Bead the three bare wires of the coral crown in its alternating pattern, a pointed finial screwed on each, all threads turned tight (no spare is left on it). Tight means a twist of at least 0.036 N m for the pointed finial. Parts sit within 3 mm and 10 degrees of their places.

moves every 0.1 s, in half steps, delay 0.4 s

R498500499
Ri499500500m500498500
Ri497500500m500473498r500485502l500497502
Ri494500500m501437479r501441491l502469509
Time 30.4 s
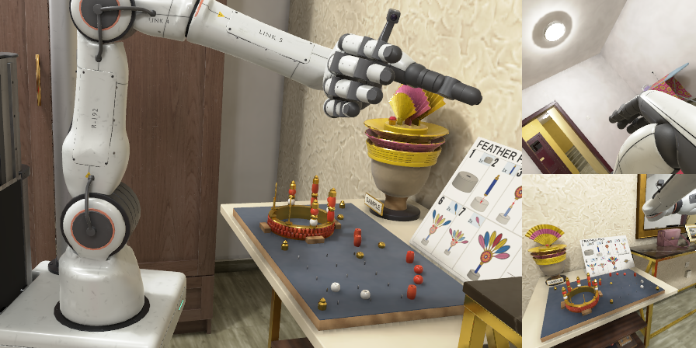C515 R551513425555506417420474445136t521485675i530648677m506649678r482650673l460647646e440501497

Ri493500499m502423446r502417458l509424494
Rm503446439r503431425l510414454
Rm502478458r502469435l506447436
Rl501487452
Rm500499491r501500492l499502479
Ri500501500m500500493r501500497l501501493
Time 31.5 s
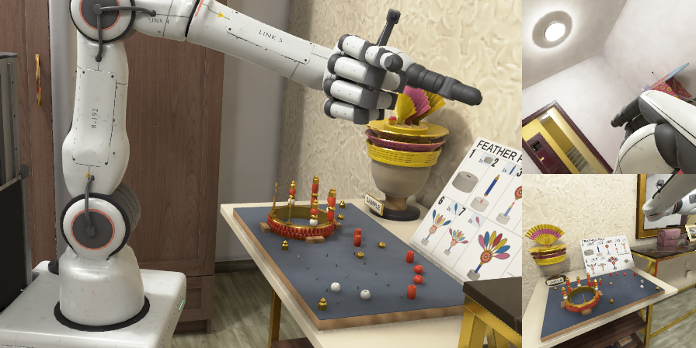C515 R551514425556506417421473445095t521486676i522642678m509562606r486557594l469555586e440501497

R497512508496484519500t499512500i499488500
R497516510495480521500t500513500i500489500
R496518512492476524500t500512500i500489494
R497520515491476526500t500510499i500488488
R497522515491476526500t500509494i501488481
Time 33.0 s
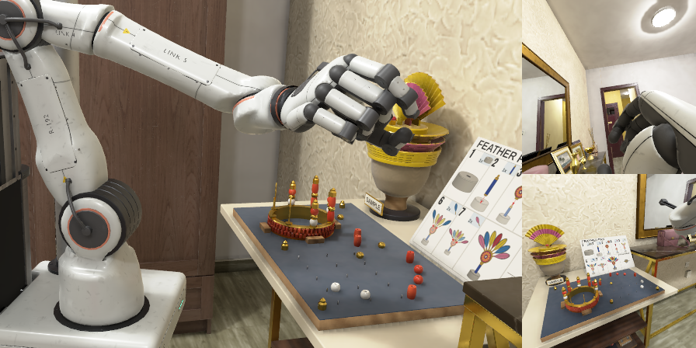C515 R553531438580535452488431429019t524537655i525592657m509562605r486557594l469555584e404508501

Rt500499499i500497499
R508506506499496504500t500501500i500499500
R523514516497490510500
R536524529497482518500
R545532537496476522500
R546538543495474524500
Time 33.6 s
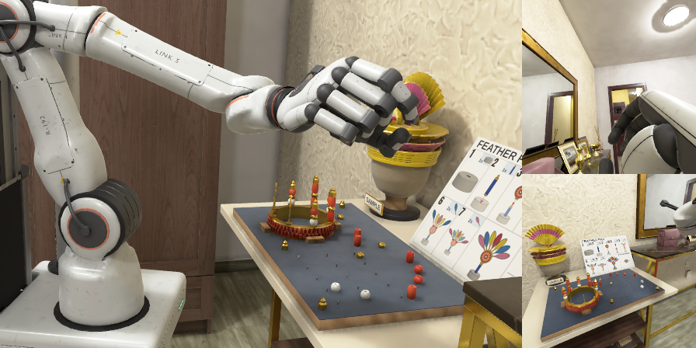C515 R553533439581538455494429429013t524542654i525590657m509562605r486557594l469555584e402509502

R543542546494474525500
R540544547494472525500
R538546547494472525500
R532548548494472525500
R528550550494472525500
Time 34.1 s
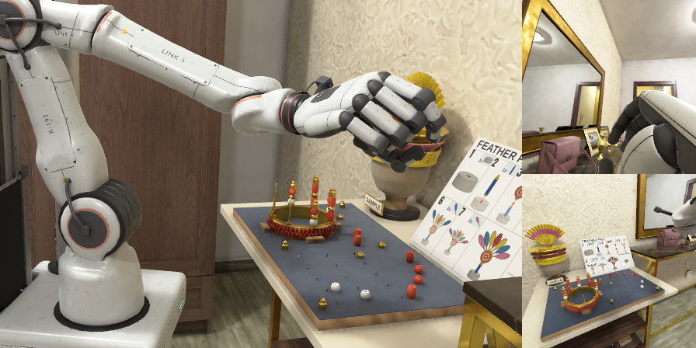C515 R563541448580551468519428433012t524543655i525591657m509562605r486557594l469555584e404508502

R523552546495472524500
R520552547497472525500
R514554545497474525500
R512552545497474525500
R507556545496472526500
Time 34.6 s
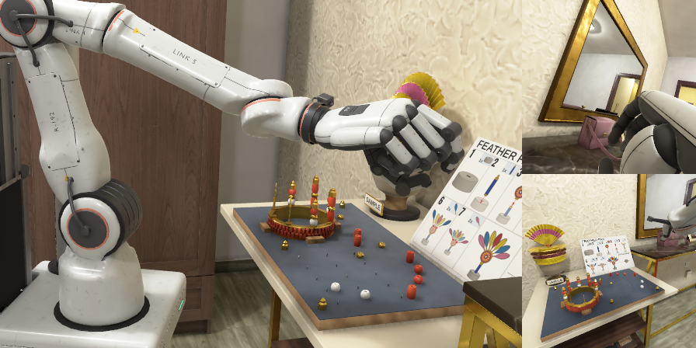C515 R573557464571569484554434448012t524543655i525591657m509562605r486557594l469555584e410506501

R504556542496472526500
R499554542497474525500
R496548539498474523500
R492550539497474525500
R489552536497474525500
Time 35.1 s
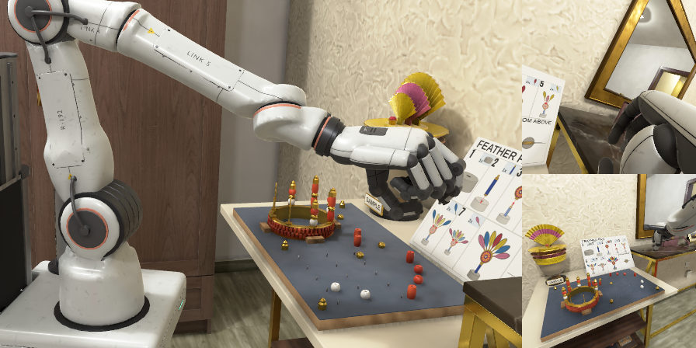C515 R575572475556583495577446465012t524543655i525591657m509562605r486557594l469555584e415504501

R485554534497476525500
R482552532498474526500
R479552529498474526500
R477552525498474526500
R474550523498474526500
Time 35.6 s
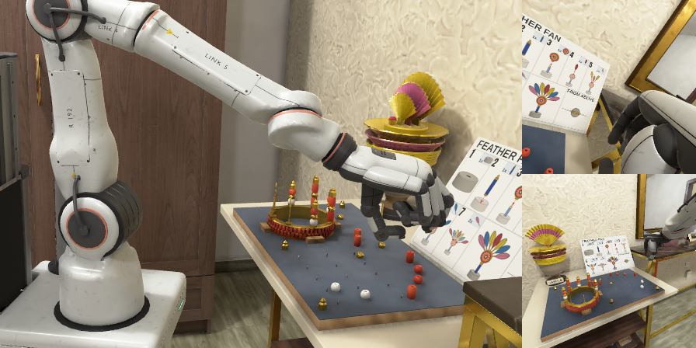C515 R573587485535593503593465487012t524543655i525591657m509562605r486557594l469555584e423503500

R472546519498476523500
R473540513499480522500
R479530509500484517500
R486518505500488510500
R493508503
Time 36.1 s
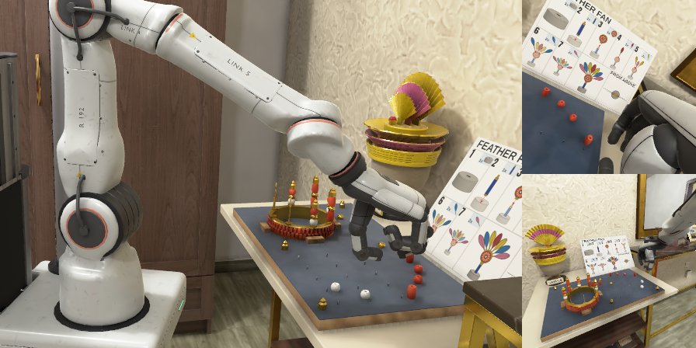C515 R565602493510599506599489511012t524543655i525591657m509562605r486557594l469555584e432501498

R497500500
hold
hold
R498500499
hold
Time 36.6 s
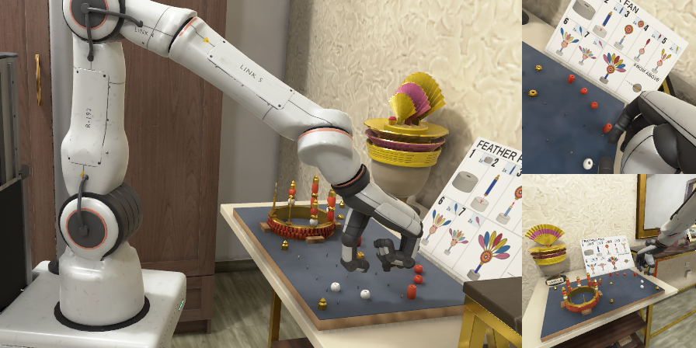C515 R561608495499600506598499522012t524543655i525591657m509562605r486557594l469555584e438501497

R497510500
R495522504499500502500
R493536507
R493544507
R494542505
R495532504
R496522502
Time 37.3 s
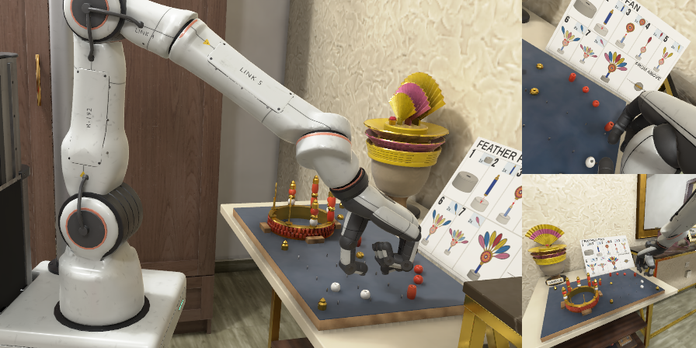C515 R560611495499600505598500522012t524543655i525591657m509562605r486557594l469555584e439501497

R497518500
R498510499
hold
hold
Rt500501500i500497500
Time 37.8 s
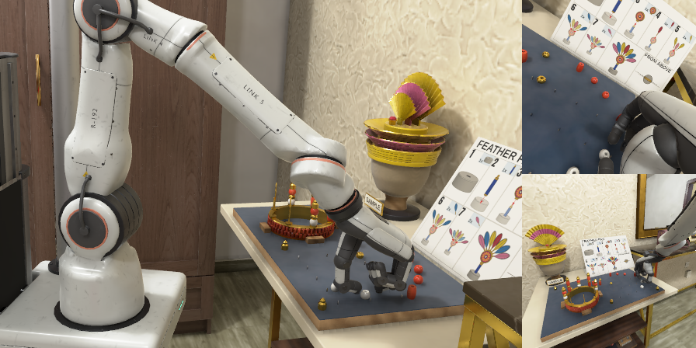C515 R559621497498600505598500522012t524543655i525591657m509562605r486557594l469555584e443502496

R500500500t500504500i500494500
hold
Rt500504500i501494500
Rt500503500i501494500
Rt500503500i501494500
